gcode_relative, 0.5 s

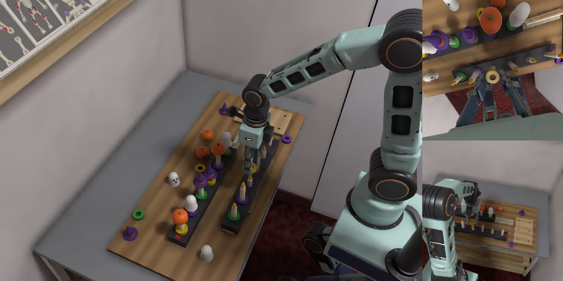R 389 45 154, 0 1 -100, 13 -99 -1, 35. Base. Camera 90 715 1035, 38 -57 -73, -84 -54 -1

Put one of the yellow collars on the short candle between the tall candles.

G91 G1 X-0.6 Y-2.3 Z-13.8 A0.0 B0.0 C0.0 S25.0
